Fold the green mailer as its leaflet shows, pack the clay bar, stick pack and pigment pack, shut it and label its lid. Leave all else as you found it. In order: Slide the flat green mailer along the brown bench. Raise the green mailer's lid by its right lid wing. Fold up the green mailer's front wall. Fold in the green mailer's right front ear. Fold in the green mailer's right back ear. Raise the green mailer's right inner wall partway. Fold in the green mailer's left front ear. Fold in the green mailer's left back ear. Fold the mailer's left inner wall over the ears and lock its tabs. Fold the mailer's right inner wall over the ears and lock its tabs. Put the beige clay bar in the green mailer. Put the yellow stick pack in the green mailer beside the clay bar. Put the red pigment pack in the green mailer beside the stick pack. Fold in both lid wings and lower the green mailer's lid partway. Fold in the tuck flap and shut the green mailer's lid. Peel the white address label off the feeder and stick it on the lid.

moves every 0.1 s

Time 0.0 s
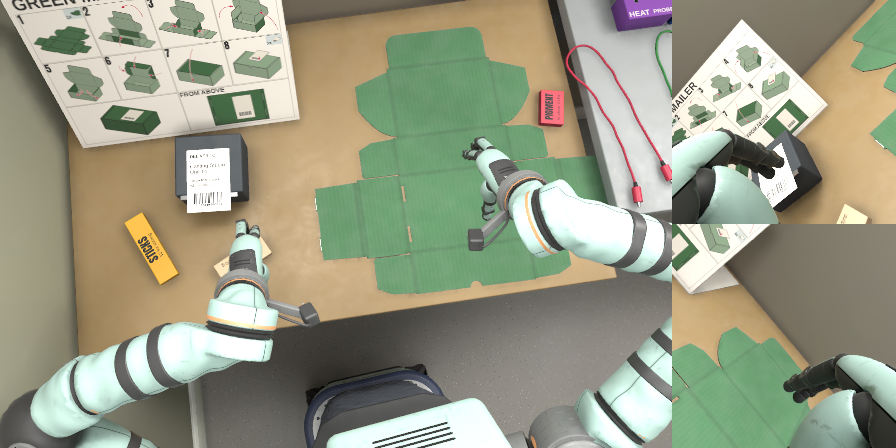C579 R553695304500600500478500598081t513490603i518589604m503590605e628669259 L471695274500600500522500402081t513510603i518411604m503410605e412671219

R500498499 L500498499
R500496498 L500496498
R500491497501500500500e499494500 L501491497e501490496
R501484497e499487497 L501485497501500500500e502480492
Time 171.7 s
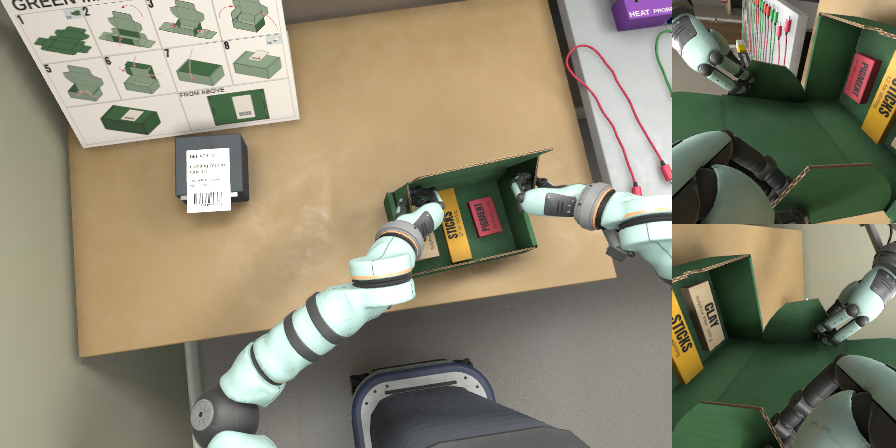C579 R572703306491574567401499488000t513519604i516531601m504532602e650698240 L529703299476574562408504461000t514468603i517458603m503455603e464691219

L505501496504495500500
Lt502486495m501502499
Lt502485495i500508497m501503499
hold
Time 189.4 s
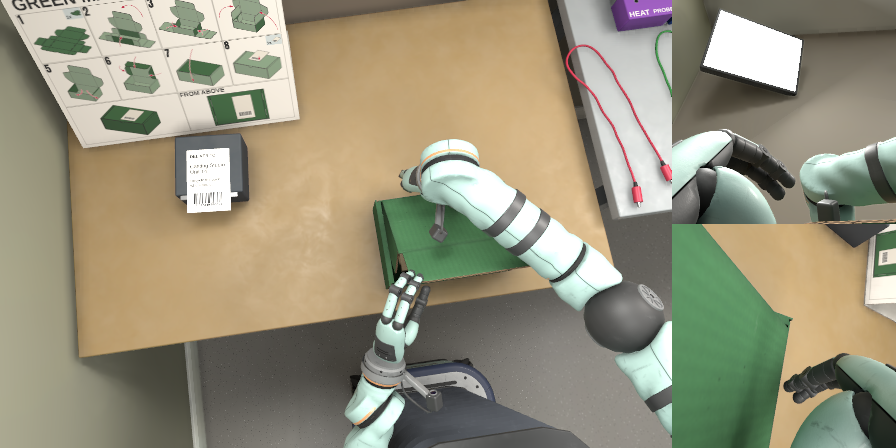C579 R541722306552585492427549547081t514494603i518589604m503589606e593676254 L530689265550502587542587474037t513485604i517435605m504436606e500724152

hold
Rt501500500 L501498499
Rt501500500
Rt501500500
hold
Rt500501500
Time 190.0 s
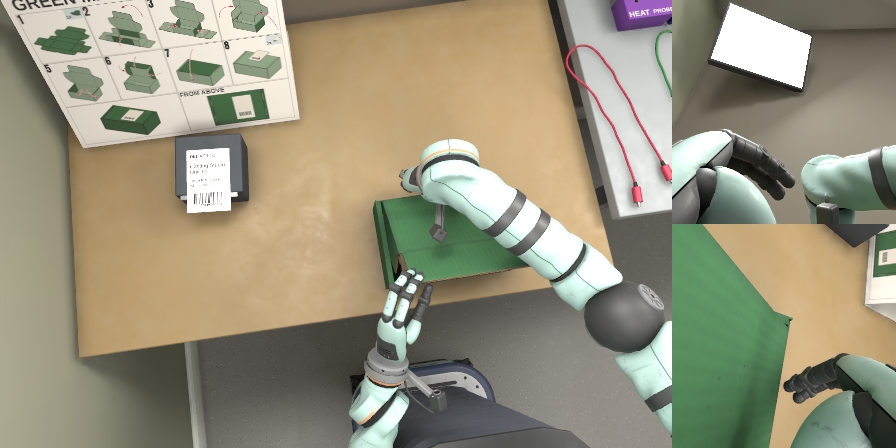C579 R541722306552585492427549547081t513494603i518589604m503589606e593676254 L530689265550502587544586473037t513485604i517435605m504436606e503725152

hold
hold
hold
Rt501500500
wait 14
Rt502500501
hold
Rt502500500
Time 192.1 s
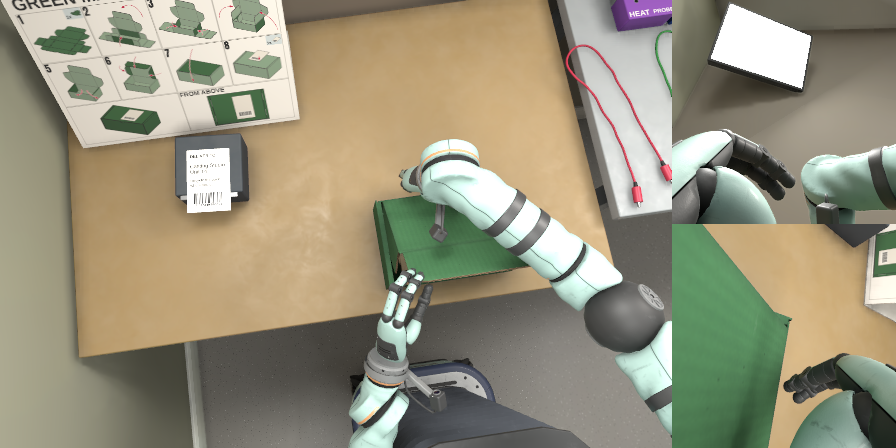C579 R541722306552585492427549547081t514493603i518589604m503589606e593676254 L530689265550502587544586473037t513485604i517435605m504436606e503725152

hold
hold
hold
hold
hold
hold
Rt501501500
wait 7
Rt500500501
L503501499t500494500i500505500m500506500
L507505500
L511507503501500501500i500506500m500506500
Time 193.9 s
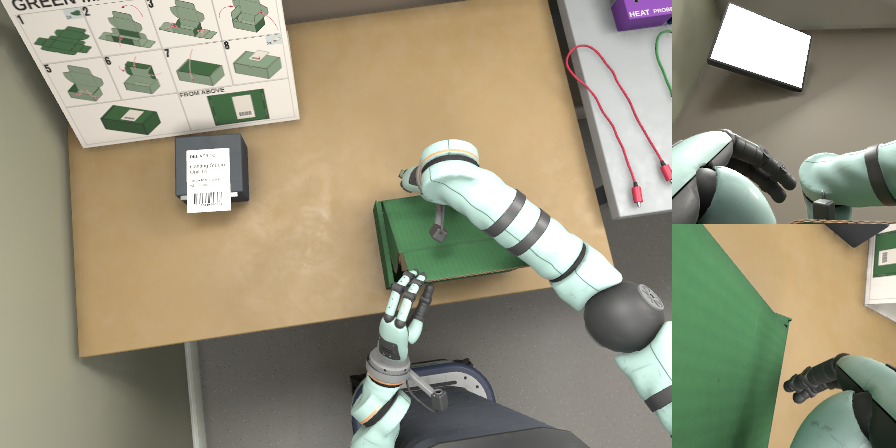C579 R541722306552585492427549547081t513494603i518589604m503589606e593676254 L531690265550502587544586473030t513482604i517439606m504440606e504725152

L512507507t500496500i500506500m500506500
L512507509t500496500i500506500m500506500
Rt501500499 L512507509i500506500m500506500
L509504506t500496500i500506500m500506500
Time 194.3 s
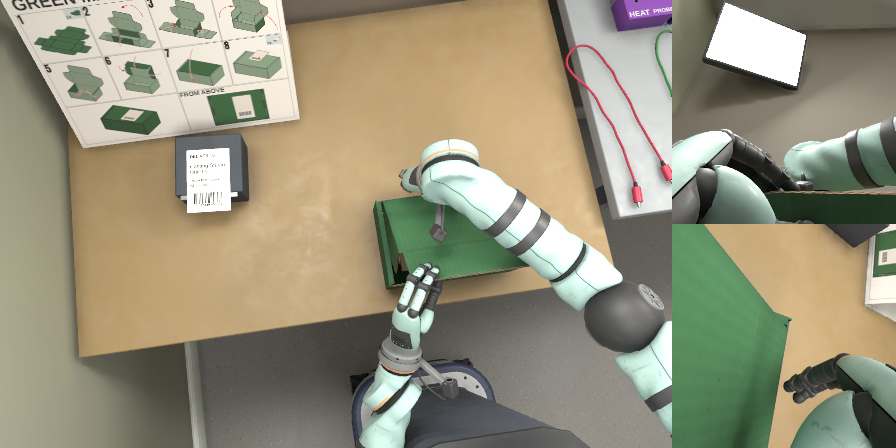C579 R541722306552585492427549547081t513494603i518589604m503589606e593676254 L536694269550501587543586474019t513477604i517445606m504447606e507725156

L505501502t500496500i500506500m500506500
Lt500496500i500506500m500506500
Lt499496500i500506500m500506500
Lt499496500i500501499m500506499
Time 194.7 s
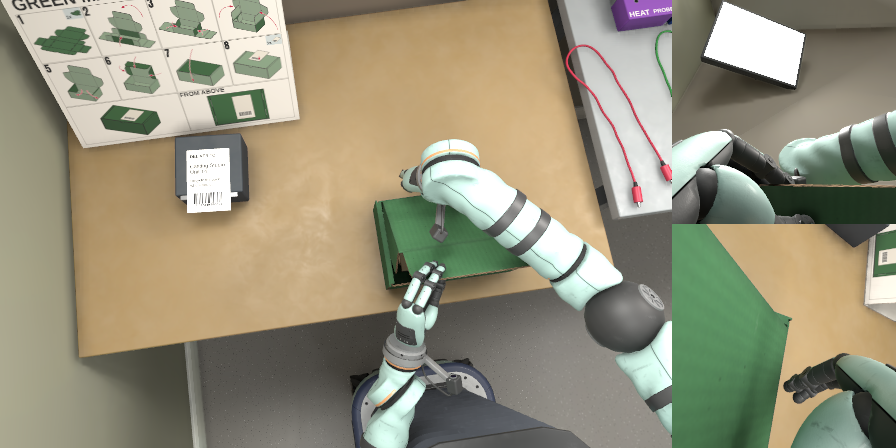C579 R541722306552585492427549547081t513494602i518589604m503589606e593676254 L537695270550501587543586474008t513473604i517452606m504453606e507725157

Lt500495500i500500499m500505499
Lt500495500m500501499
hold
Lt500495498i500503499m500504498
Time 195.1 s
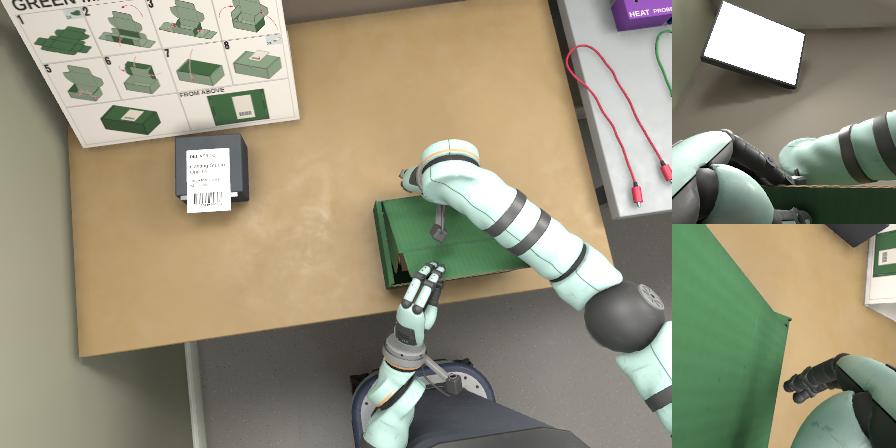C579 R541722306552585492427549547081t513494602i518589604m503589606e593676254 L537695270550501587543586474004t513469605i517452605m504454606e507725157

Lt501490496i500507498m500507497
L500500499504499499500t502486494i500510496m500509496
L501503497511497499500
L501505496516496500500t501486495i499508497
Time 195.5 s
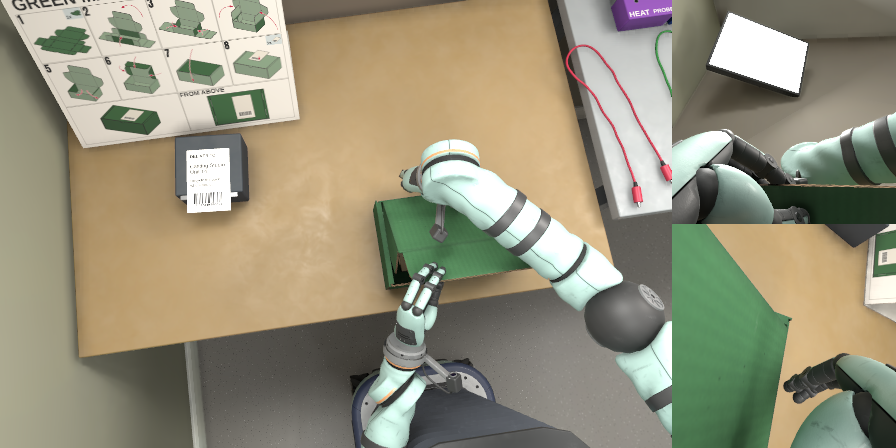C579 R541722306552585492427549547081t514494602i518589604m503589606e593676254 L537695270548494587544588481000t513468604i518455604m503456606e508725158

Rt500500501 L502505497518496499500m501508496
R500498499500499499500t500498501 L502506497518496500500
R500498499500497498500 L501506497517497503500
R500498499501496497500t500499500 L500506498515498506500e481501523
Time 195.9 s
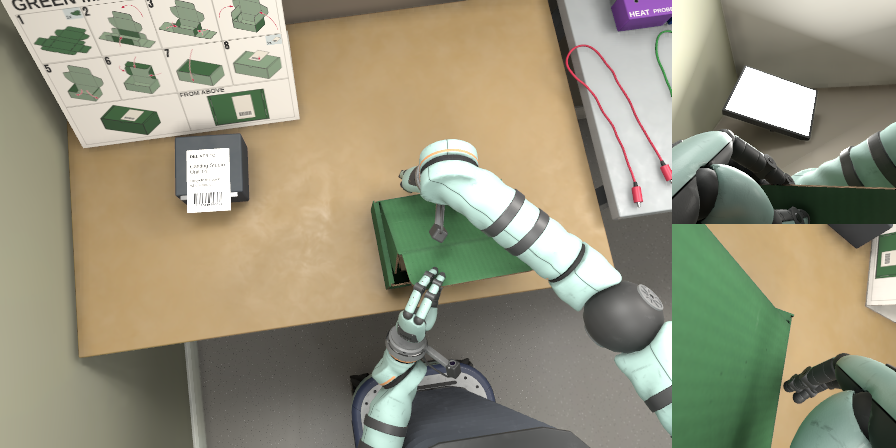C579 R541722306553584493427550546081t513492603i518589604m503589606e592675254 L538698268544472585543590507001t512468604i517454605m503457606e507726165

R500498499501495497500t500501500 L500507498513500511500e467500524
R499497498501495497500t500502500 L499508498510501515500e463497522
R499497498501495497500t500499500 L499508499507500516500e469496515
R500498498501495497500t500497500 L499508500505498517500e477496510
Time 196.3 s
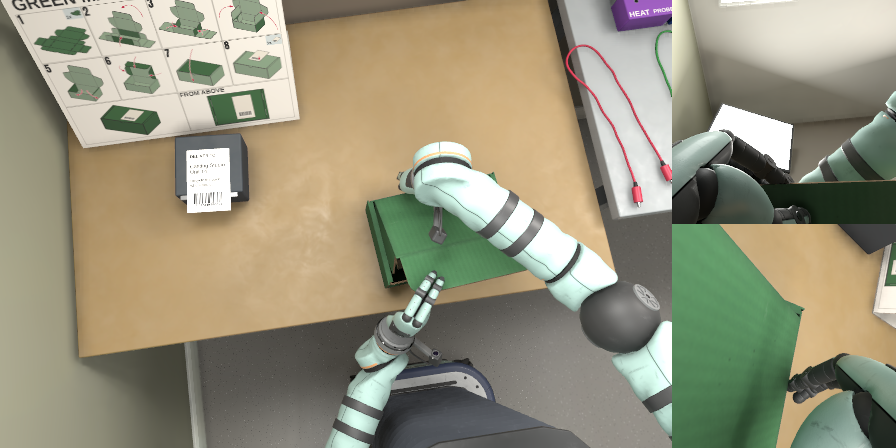C579 R541721306557582498426553541081t513493603i516591604m503589606e591674253 L538702268550470581524595521000t514468604i517453605m503458605e493725172

R500498498501495497500 L500509501504497518500
R500498498501495497500t500498500 L501509503504495517500t499488495i500511496m500505497
R500498498500494497500i503496502 L500509505504493517500
R500498498500495498500i504495502 L500510507503492517500t496491496i499512495m501506497
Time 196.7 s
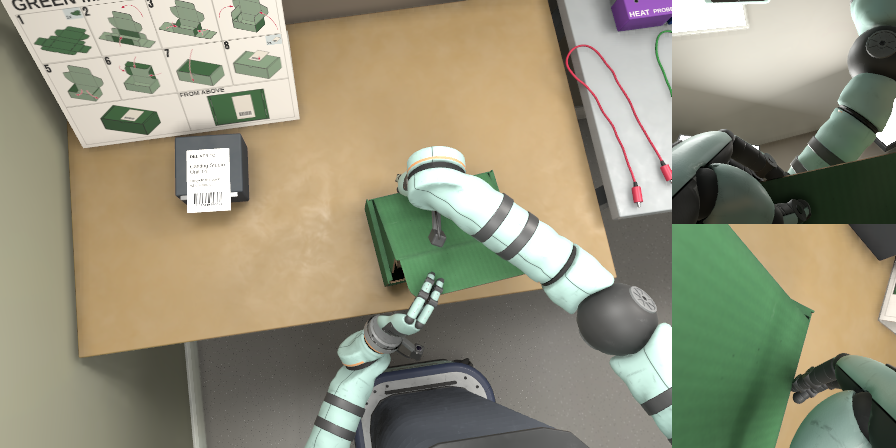C579 R541721306561579504426556537081t513490603i514593602m503589606e589673253 L537706268551478583497596527000t517463602i518452605m503457605e486724173

Ri505494503 L500510508503490515500
Ri506492504 L500510510504488514500t493495498i499514494m501508496
L501510512503487514500
Ri507490505 L501510513503486513500t492498499i500513495
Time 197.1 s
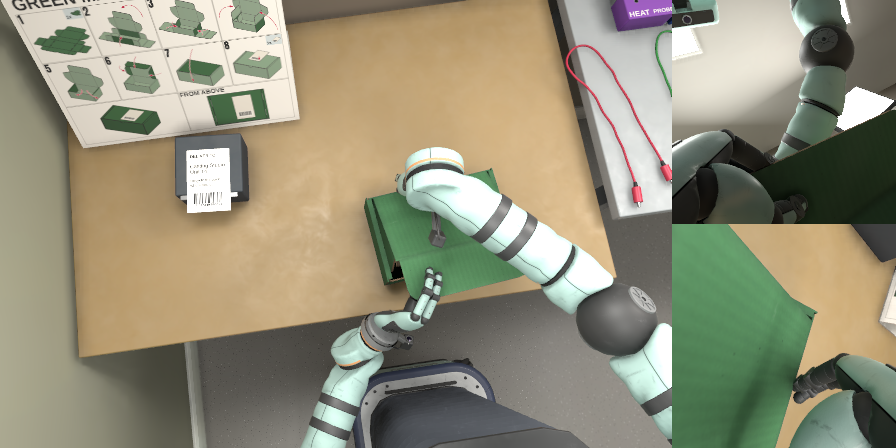C579 R541721306562578505426556537081t513490603i513594602m503590605e589673253 L537710271541483590472591530000t517461601i519450606m503456606e486724173

Ri508489505 L501509515503485511500
R501499497498498500500i509488505 L501507513502487508500
L501503508
Ri509487505 Lt499492496m501506497
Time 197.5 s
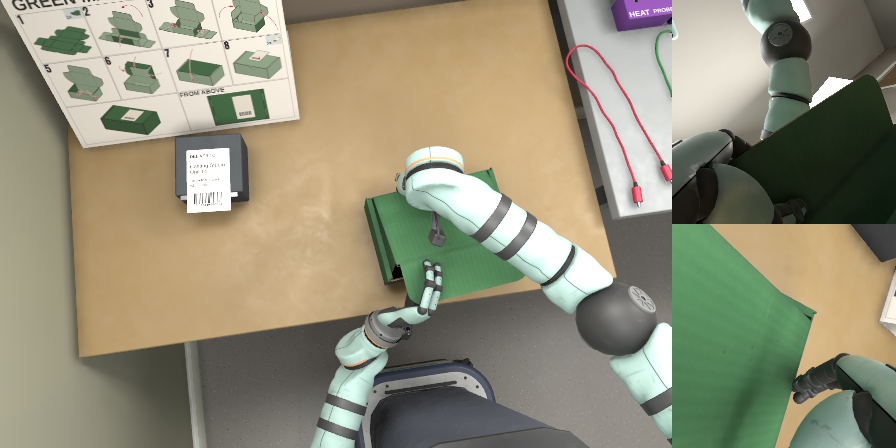C579 R541721307562578505426556537081t513490603i513593602m503589606e589673253 L537713274529483594457586528000t515462602i518450606m503457605e490725172

Ri510486505
Ri510485505
Ri510484505 Lt499496499i499507498m500503499
Ri510484505 Lt499501501i500501500m499500500
Ri511483505 Lt499502501i500499500
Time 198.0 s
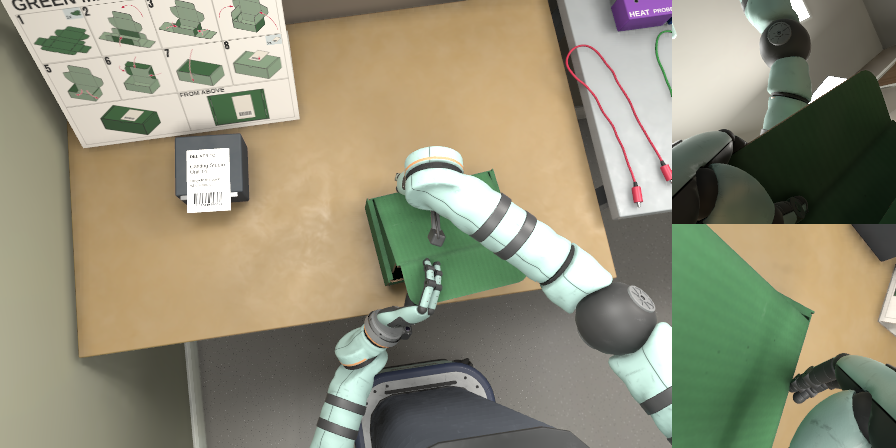C579 R541721307562578505426556537081t513490603i515591603m503589606e589673253 L537713274528484595457586528000t517462602i518448606m503455606e490725172

R501499496i510484505 Lt499503500i500499499m500499499
Ri511484505 Lt499503500i500499499m500499499
Lt499503500i500499499m500498499
Lt498511502i500495499m500489499
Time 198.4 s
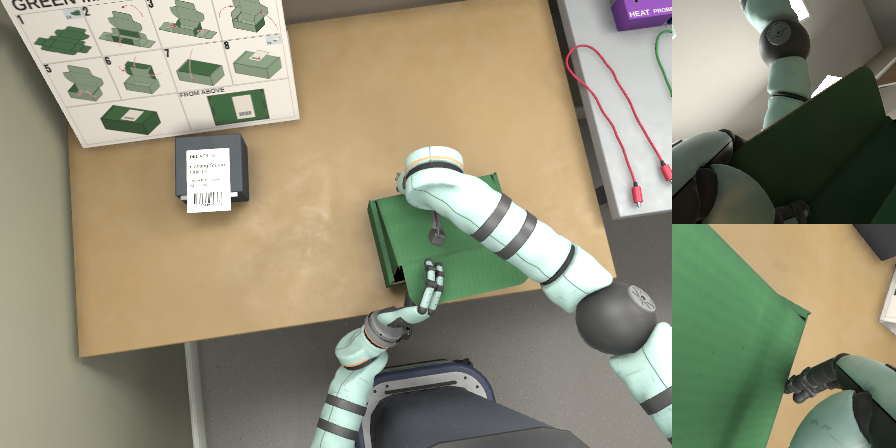C579 R541721307562578505426556537081t513490603i519586605m503589606e589673253 L537713274528484595457586527006t516465602i518443606m503450606e490725172

Lt498514502i500494499m501487498
Ri507490502 L501500504t498512502m501488498
Ri506492502 Lt498508501i500499499m501492498
Ri506494501 Li500503499m501497499
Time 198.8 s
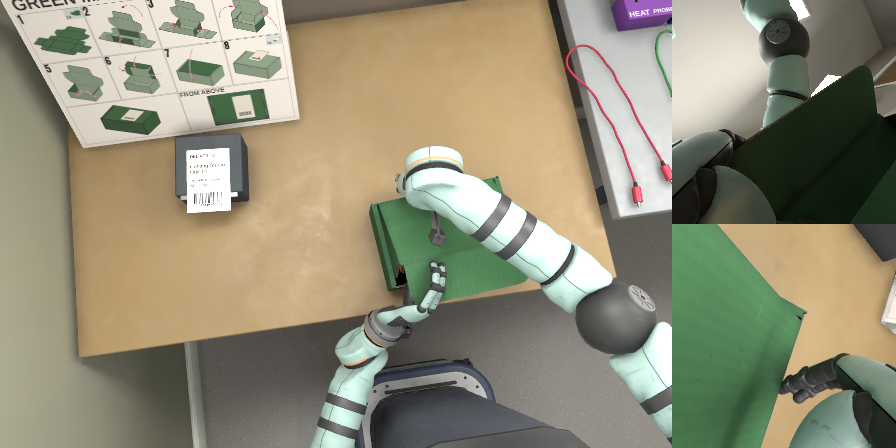C579 R541721307562578505426557536081t513490603i522583606m503589606e589673253 L536713275528484595457586527031t513479604i517434605m504436604e491725172

Ri504496501 Lt499503500i500505499m500502501
Ri503498501 Li500507499m500504501
Ri502499500
Ri502500500 Li501509500m500503501
Ri502501500 Li501509500
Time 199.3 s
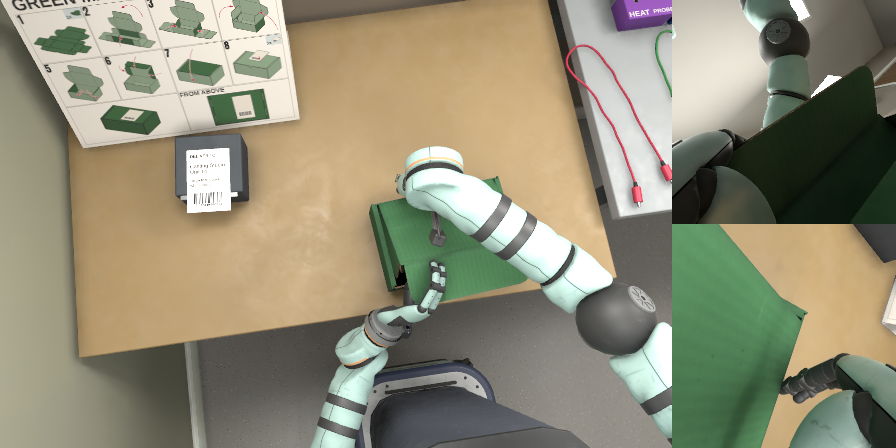C579 R541721306562578505426557536081t513490603i521583606m503589606e589673253 L537713275528483595457586528031t513481604i517434605m504439605e491725173

Ri503502500 Li501510499m499503500
Ri503502499 Li501511499m499503500
Ri502502499
Ri502502499 Li500511498m500502499
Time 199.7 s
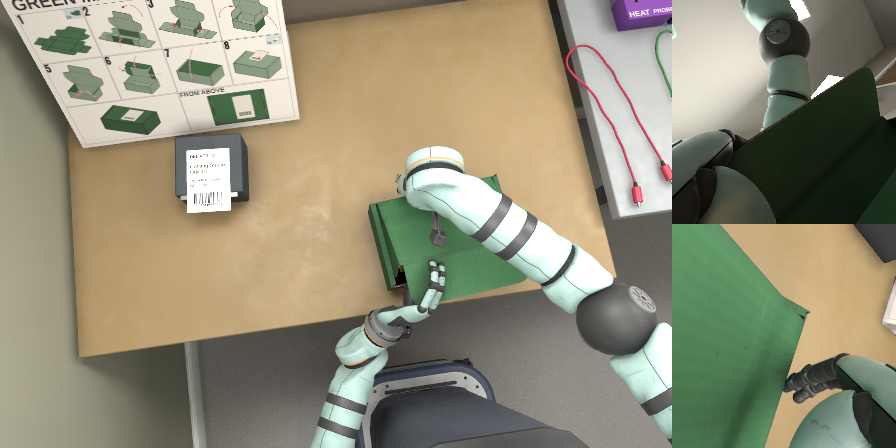C579 R541721306562578505426557536081t513490603i519587605m503589606e589673253 L537713275528483595457586528029t513481604i518437606m503441606e491725173

Ri502502500 Lm500500499
Ri502501500 Li500510498
Ri502501500
Li501510498
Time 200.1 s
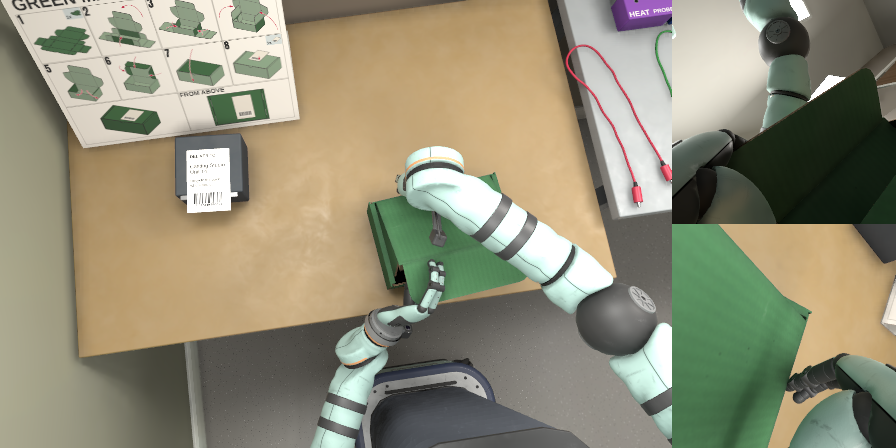C579 R541721306562578505426557535081t513490603i518590604m503589606e589673253 L537713275528483595457586528028t513481604i518439605m503441605e491725173

hold
Ri503499500
hold
L501498501497502495500
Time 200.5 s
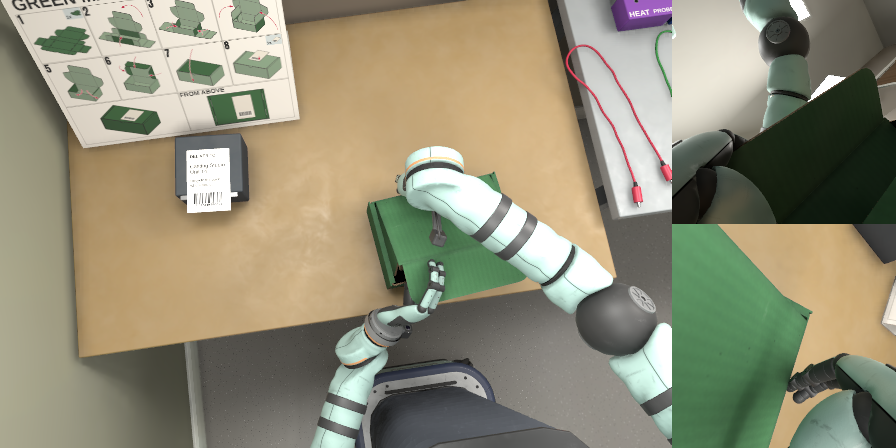C579 R541721306562578505426557535081t513490603i517590604m503589606e589673253 L536713275528483595458587527028t513481604i518440605m503441605e491725173

L501496500494505488500
Ri504498501 L501495499493506484500
L501495499492506483500i499505499
L501494498492506483500i499503499
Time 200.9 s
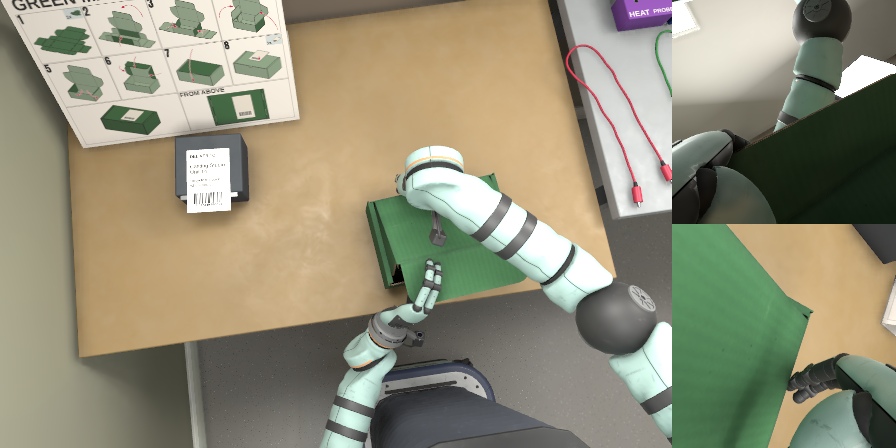C579 R541721306562578505426557535081t513490603i518590604m503589606e589673253 L537711274532486594483596520025t513481604i518445604m503441605e494725171

Ri504496501 L501494497493506483500i499501500
R499499497499502502500i503496501 L501493497493507483500i499499500
R498500498498504505500i502495501 L502493497492507483500i500498500
R497500498498504507500i501496501 L502493497490505485500i500497501
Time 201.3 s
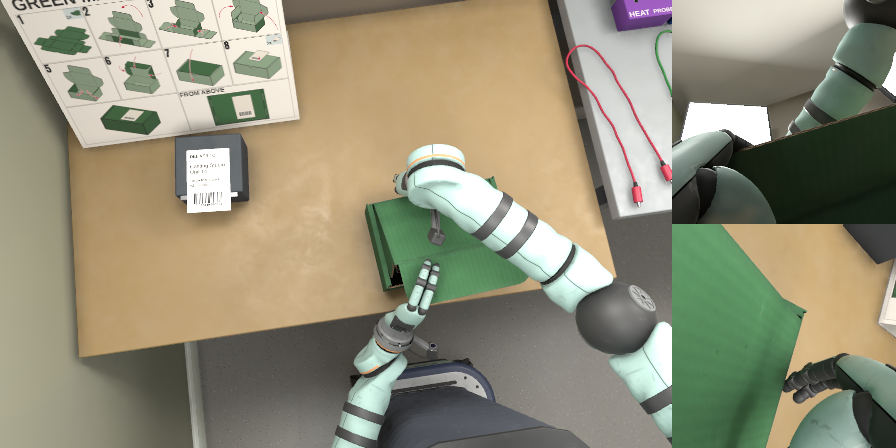C579 R540721306558581501424554537081t513490603i520586605m503589606e589673253 L537709273538488592509599509025t513481604i517444604m503441605e497726169

R497500498498505507500i500495502 L501491496487505488500i500496501
R498499498i500496501 L501489495485505491500
R499498498499501502500i499495501 L501487495484504492500i500497500
Ri499497500 L501484495486504491500
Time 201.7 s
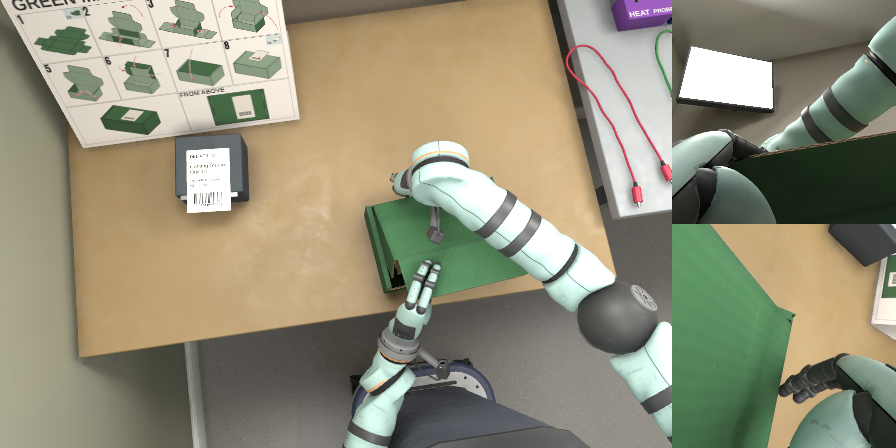C579 R538722306554584497423550539081t513490603i519581606m503589606e590674253 L537705271543504590524596485027t513481604i517440605m503441605e499726162

Ri498497501 L501481494489504490500
R502499499i499497501 L502478494493503490500i500501500
Ri499503500 L502477494497500491500i500501500
Ri500508498 L501484496499499495500
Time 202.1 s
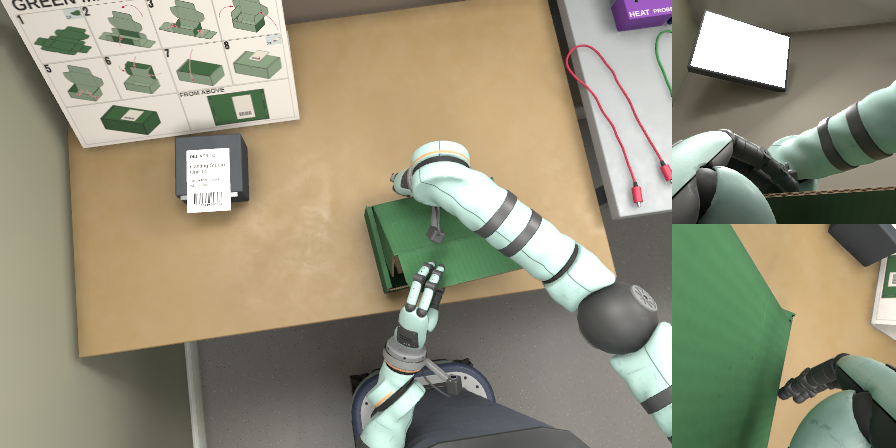C579 R538722306554584497423550539081t513490603i518581606m503589606e590674253 L538696269547506588536590475027t513481604i517441605m503441605e504726157

Ri500509498 L501493498
Ri500506498 L501498499
Rt500499500
Li500501500m501501500
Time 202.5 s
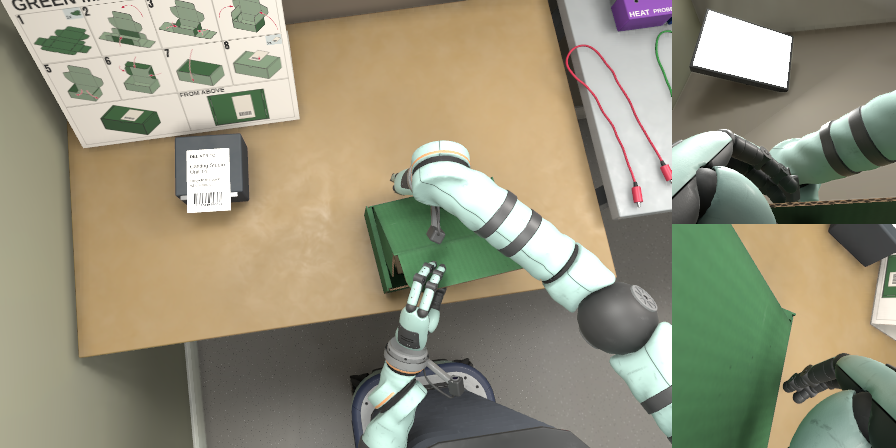C579 R538722306554584497423550539081t513489603i518588604m503589606e590674253 L538695269547506588537590475027t513481604i517441605m503441605e505726156

R499498497501499499500 L500500498502501503500t500496500i500504500m501504500
R496498496501497498500 L498502497504502506500
R496498497501497498500 L496503496504502507500i500504500m500504500
L496503496504503507500t500497500i500504500m500504500
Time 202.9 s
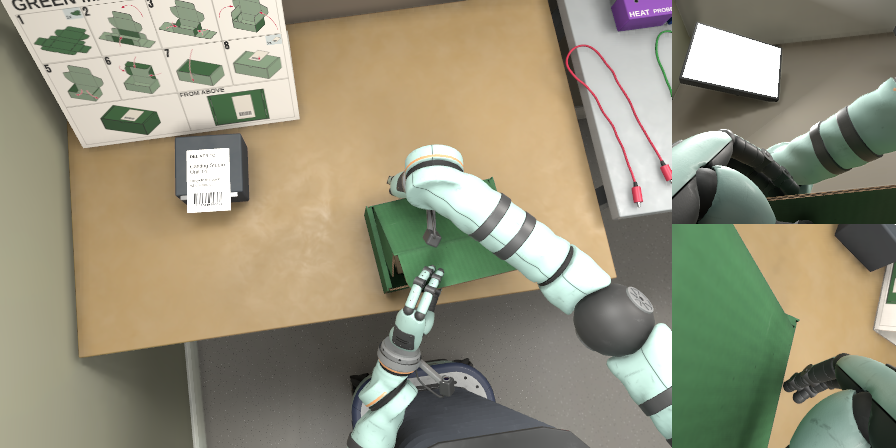C579 R537722305556583500423552537081t513489603i518589604m503589606e588673253 L537697268549505587528593479019t513477604i517445605m504445605e498725157

L498502497503502505500t500497500i500504500m500504500
Li500504500m500504500
Lt500497500i500504500m500504500
Lt500497500i500504500m500504500
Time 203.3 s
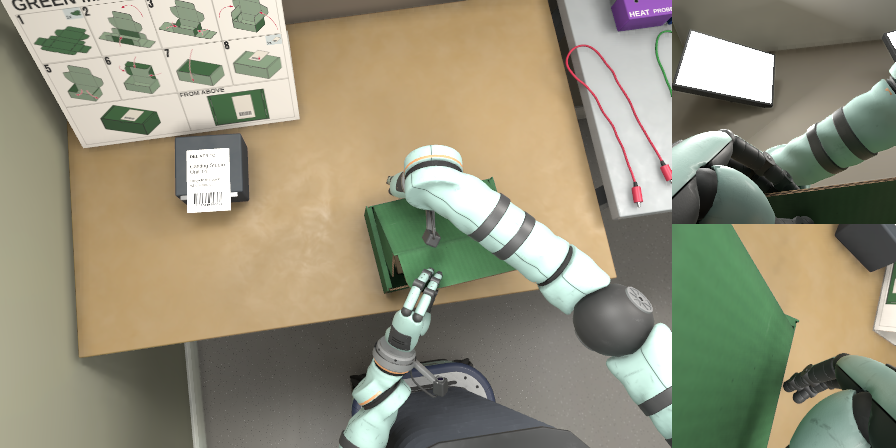C579 R537721305556583500423552537081t513489603i518589604m503589606e588673253 L536697268549505587525595480012t513474604i517450605m504450605e494725158

Lt500497500i500505500m500504500
Lt500497500i500505500m500504500
Lt500497500i500505500m500504500
Lt499497500i500505500m500504500
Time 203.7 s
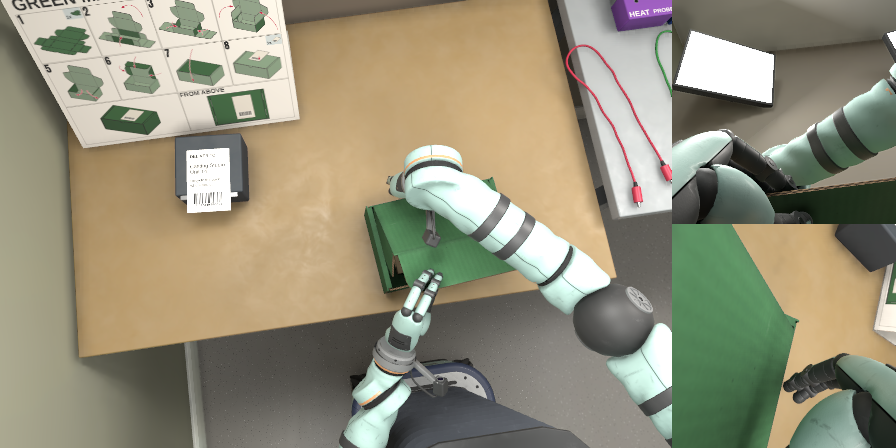C579 R537722305556583500423552537081t513489603i518589604m503589606e588673253 L536697268549505587525595480003t513471604i517455606m504454605e494725158

Lt499496500m500504500
Lm500499500
Lt500499500i500503499m500501499
Lt501492497i500508497m500504498
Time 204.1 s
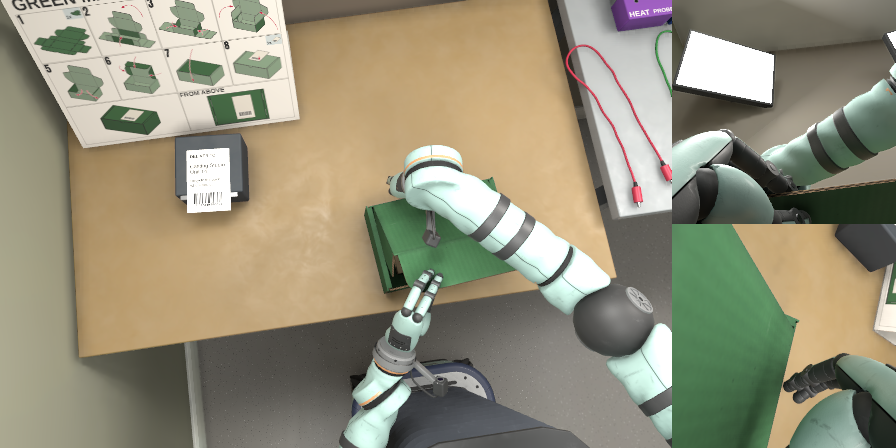C579 R537721305556583500423552537081t513489603i518589604m503589606e588673253 L536697268549505587525595480001t513469605i518457606m504455605e494725158

Lt502485494i499512495m500507497
Lt502481492i499514494m500507497
R501498499500499500500e501495502 L501499499503499500500
R501498499500498499500e500494502 L502502498511498499500m501507497
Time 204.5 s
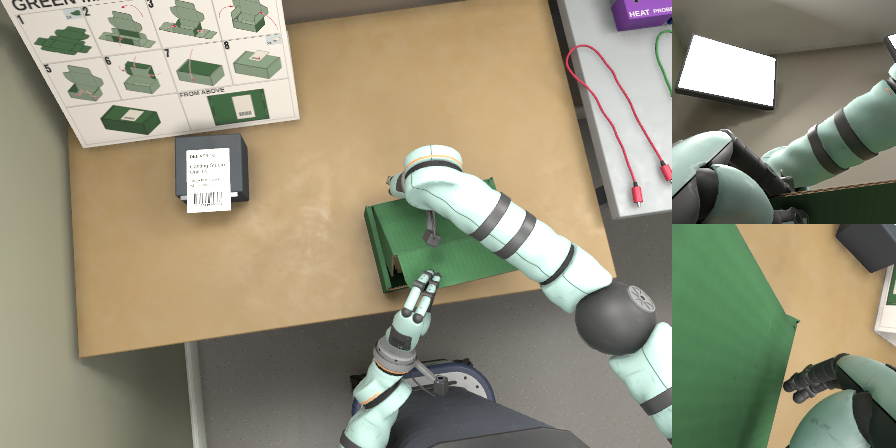C579 R537721305556583501423552536081t513489603i518589604m503589606e588673253 L536697268549501587526595484000t511468604i514458605m503457605e495725158

R501498499501497498500e498495501 L502504499517496498500i502514494
R500499499501496497500 L501505499519496497500
R500498500501496497500 L502505499519496497500
R501498499501496498500 L502505500519497499500e503502526
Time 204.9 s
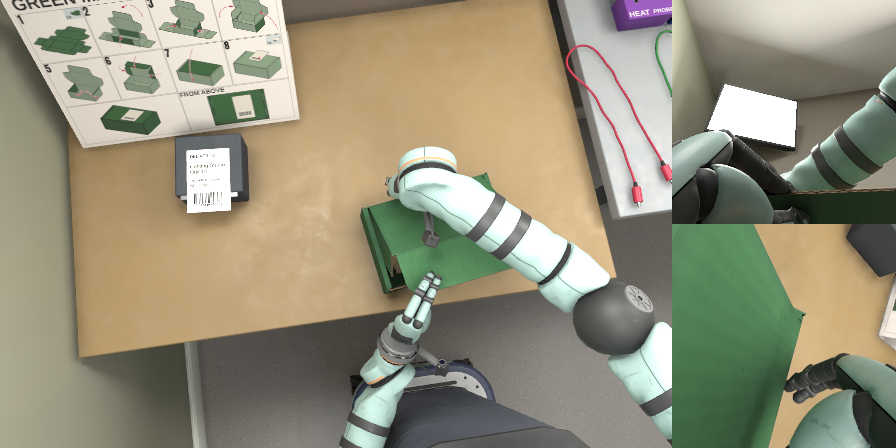C579 R537721305559580505423555533081t513489603i518589604m503589606e587671253 L537700267543475587529595513000t512469604i516458605m505457605e497726165

R501497499501495498500 L501505500518497502500e493499531
R501498499501496498500e498494501 L500506501516498505500e486497529
R500498498501497498500 L500506501512498510500e484496523
L500508501507496515500e483496513
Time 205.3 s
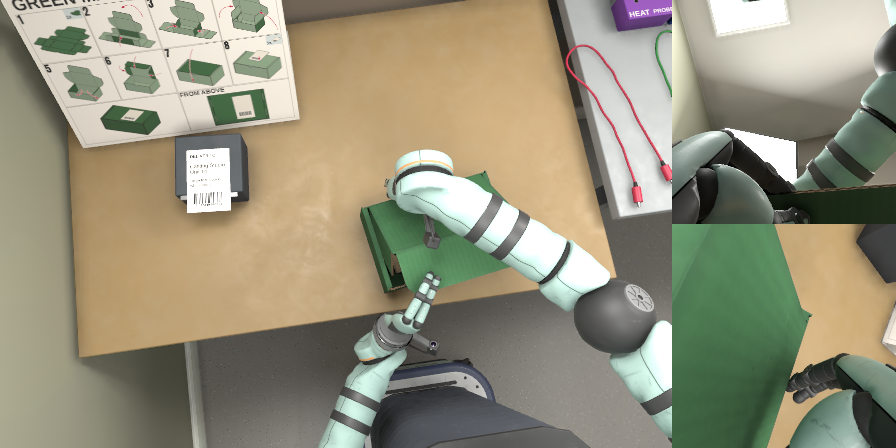C579 R537721306561578510423557529081t513489603i517589604m503589606e587670253 L537703268544463582517593533000t512469604i516458605m505457605e492725176

R501497498500499500500 L499508501503495517500
L499508502500494518500
L500508503499492518500
L500509505498490517500
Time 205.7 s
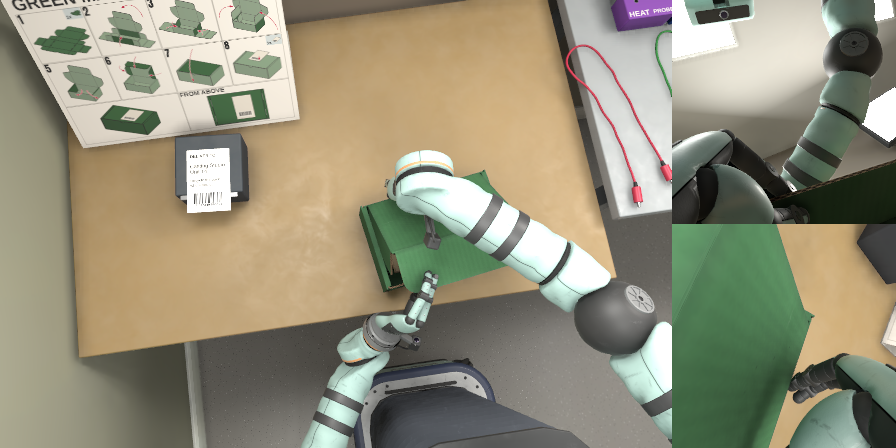C579 R537721306561578510423557529081t513489603i516591603m503589606e587670253 L536707269543474586488593534000t513467604i516457606m505457605e486723175

L500509506497488516500
Ri503496501 L500508508498487515500
L500508509499485513500
Ri504495502 L500510510500484511500
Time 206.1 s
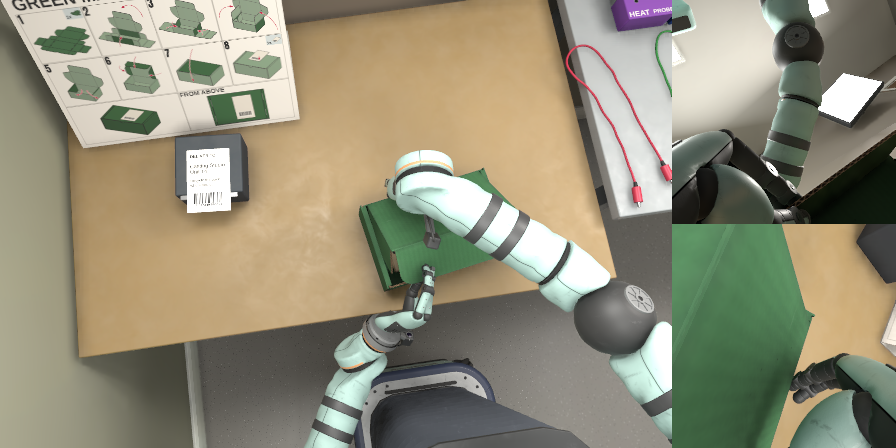C579 R537721306562578510423557529081t512489603i516592602m503589606e587669253 L536711272529483594463589528000t513469604i516456606m505455606e487724172

Ri504494502 L499509510501486509500
Ri504491503 L499506507499491505500
Ri504489504 L499503505498496502500
Rt503499500i505487504 Lm499512494
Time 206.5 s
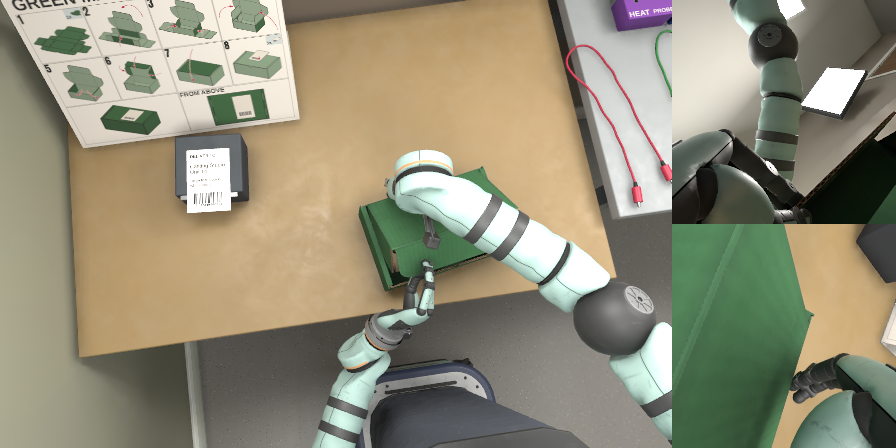C579 R537721306562578510423557530081t510489603i516592603m503589606e586669253 L535713274521481596455585527003t514469604i516455606m504452607e490725172

R501499498t504500500i505486504
Ri505485504 L500501502
Rt505501500i505484504
Ri504483504 Lt501482493m502511495
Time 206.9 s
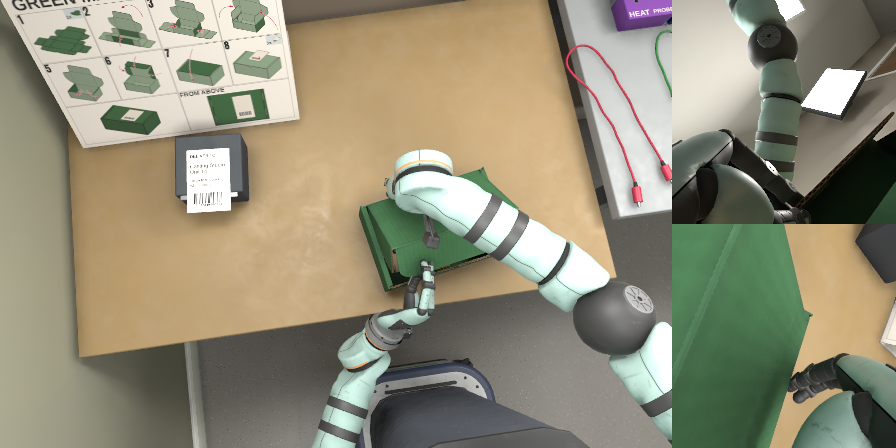C579 R537721306561578510423557530081t512488602i517589604m503589606e586669253 L535712274521481596455585527003t513469604i516454606m501452607e490725172

Ri504484504 Lm503512494
Rt504502501
Rt504502501
Ri504486503 Lt499482493m500513493
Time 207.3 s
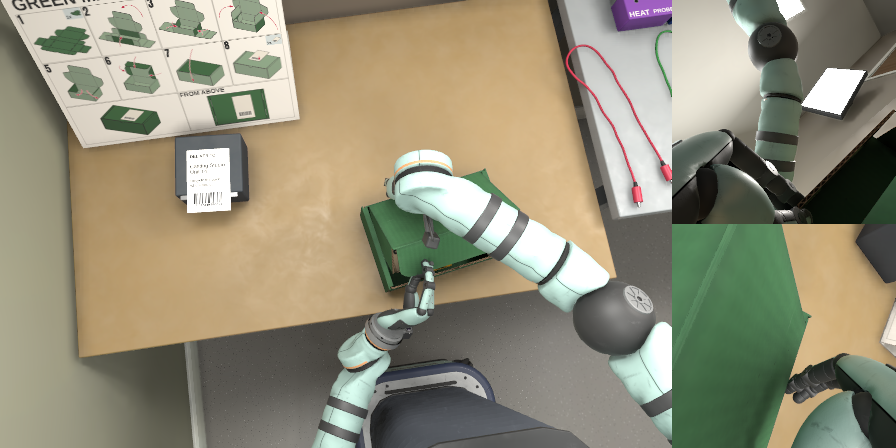C579 R537721306561578510423557530081t513488603i517587605m503589606e586669253 L535712274521481596455585527004t514469604i516454606m504452607e490725172

hold
Rt503503501
Rt503504501
Rt503505501
hold
Rt503505501
hold
hold
Lt499482493
Rt503501500
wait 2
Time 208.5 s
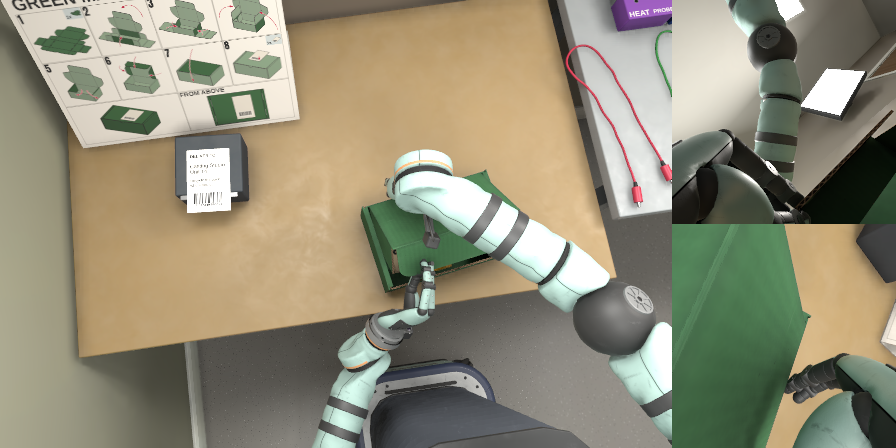C579 R537721306562578510423557530081t513493603i518587605m503589606e586669253 L535712274521481596455585527004t512470604i516454606m501452606e490725172

Rt504501500
hold
Ri502487503
Rt504502500
Lt498482493m503514493
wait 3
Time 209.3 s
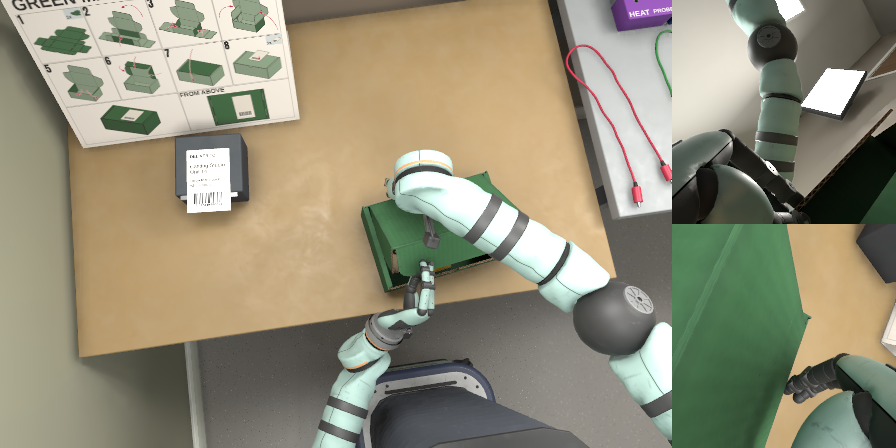C579 R537721306562578510423557529081t513494603i518586605m503589606e586669253 L535712274521481596455585527004t511470604i516454606m500452606e490725172

hold
hold
hold
hold
Rt504501500
hold
hold
Lt497482493m504515493
Ri502488502
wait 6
Lt497482493m504516492
hold
hold
Lm499513494
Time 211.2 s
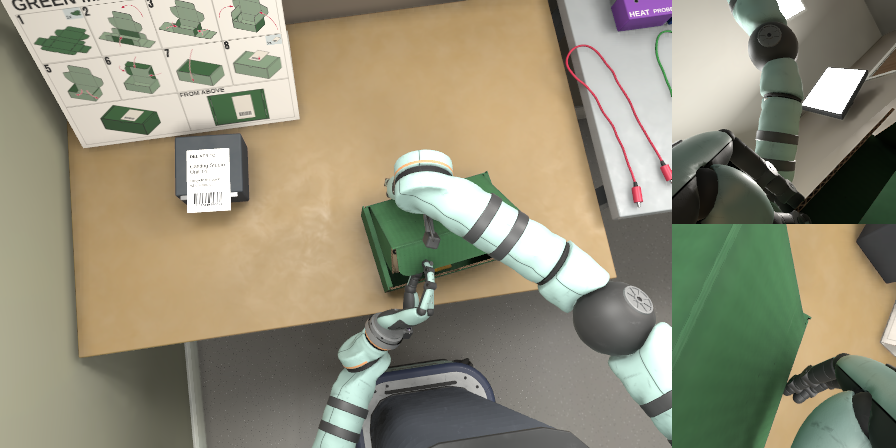C579 R537721306562578510423557529081t514494603i518585605m503589606e586669253 L535712274521481596455585527005t512471605i516455606m507452606e490725172

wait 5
Rt503500500 Lt498480493m498513494
hold
hold
Lt500480492m499513493
Rt503501500
hold
hold
hold
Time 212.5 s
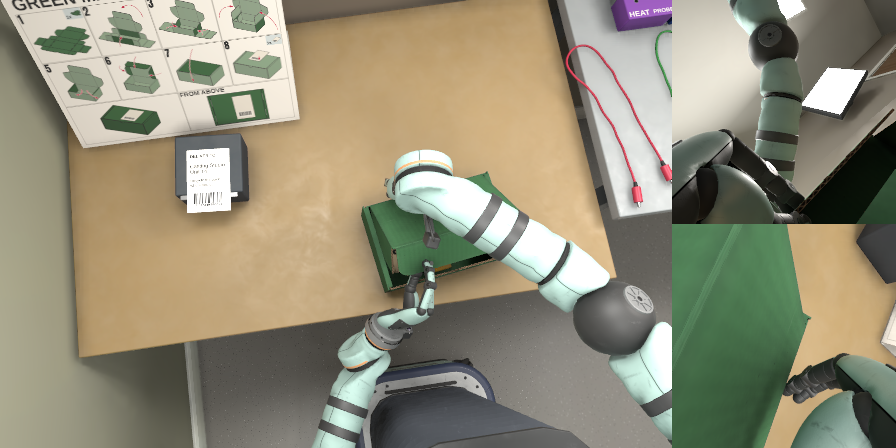C579 R537721306562578510423557529081t514494603i518584605m503589606e586669253 L535712274521481596456585527005t512471605i516455606m507452606e490725172

hold
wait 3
R498499497499497501500 L502500501492491502500t500485495i500514495m498512495
R496499496499494501500e501498501 L503498500486484503500t500495499i500504499m499504499
R498498496499497502500i503491502e503497503 L502499499484485504500t500499500i500499500m500499500
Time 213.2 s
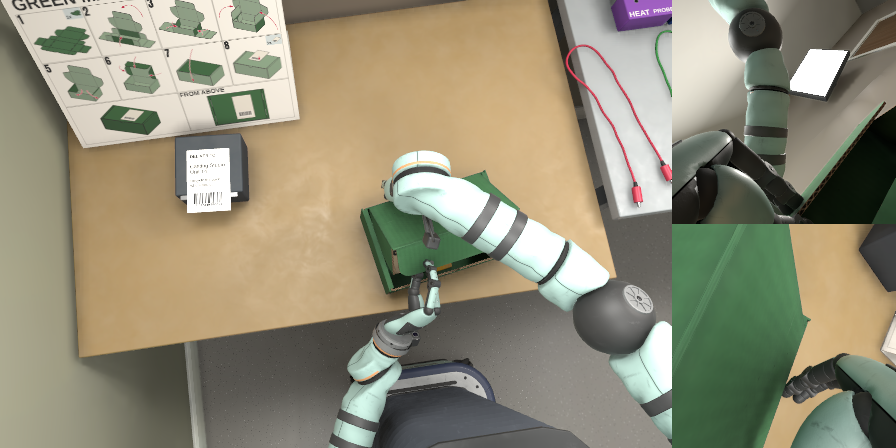C579 R536721306561578513422556526080t514494603i517582606m503589606e586669253 L536712274508492599451586511010t512476606i515454606m506451606e495726166

R500499497499501503500e504499503 L500501500484489504500t500498499
R501499498498504504500 L499501500485491504500t499498499i500498500m501499500
R502500497498505504500i502493501 L499502499486491505500t498497499i500497500m501499500
R502501497498505504500i502495500 L499504498486490507500t498499498i500493499m501496499
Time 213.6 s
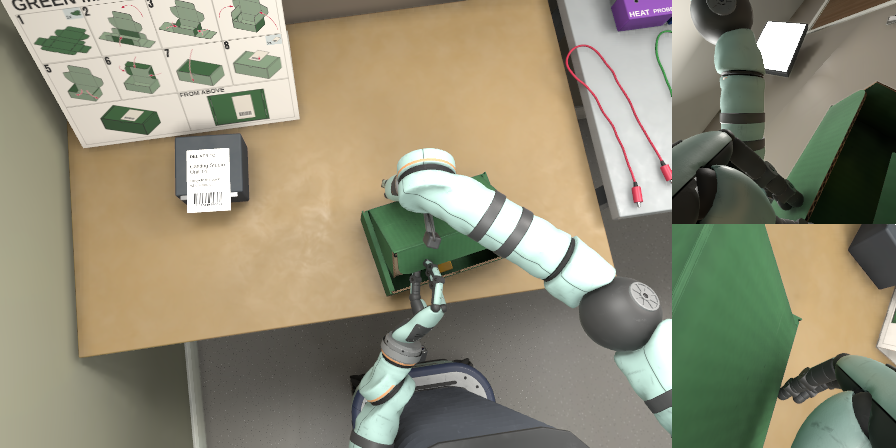C579 R535721305557582507421553530078t513494603i519578607m503589606e588669254 L535714273495512599445582487018t514480606i516452607m507447606e502726158

R503501497498505505500i501497500 L499505497486490509500t498500498i501487498m499495499
R503501497498506506500 L499506497488491511500i501488496m498496499
R503501498498506506500i500497501 L500506496490492512500i502490496m497499500
R503502497498506506500i500498501 L500507496494493513500t498500499i501498500m498501500
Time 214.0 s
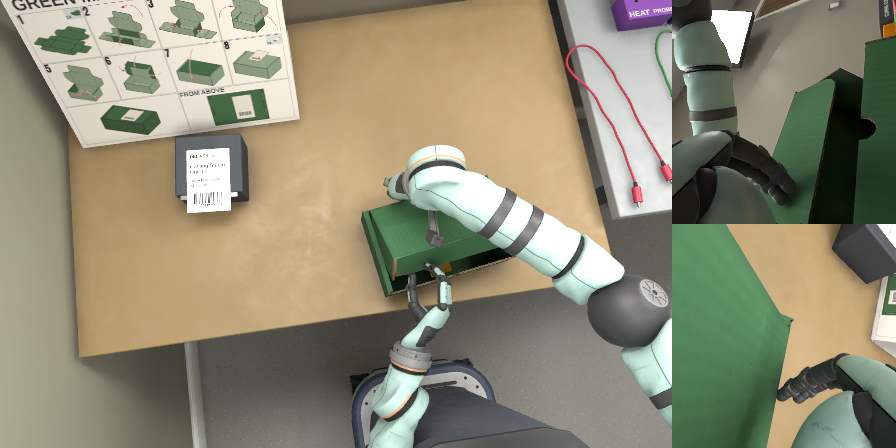C579 R536721304551586500419548535077t513493603i519577607m503589606e591670256 L535717272479525595435569468026t512480604i517440603m505443605e509725153

R503502497499506506500i500499500 L500508497498494513500t500497500i501500502m498502500
R502503498499506507500i500502499 L500510497500495513500i500501502
R502503497499505508500i500503499 L500510496502496512500i500503501
R503503497499505508500i500504499 L500510496502497509500t501499500i500501500
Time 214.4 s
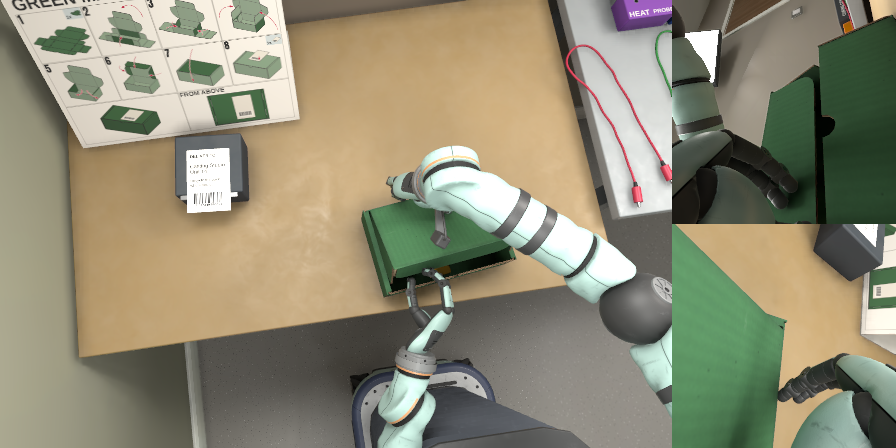C579 R536722303542591495418540541078t514493603i518577606m503589606e597674256 L535721270469518593425556464022t512477604i518441605m503444605e514724150

R503503497500505508500i500504499 L500509496502497506500t501492498i500506499m500503499
R502504497500505508500 L500505496501497503500t502484495i500510497m500506498
R502504497500505508500 L500501496t502483495i499511497e501499497
R502504498501505508500 L499498493t499506502i500498501m500497501e496499495
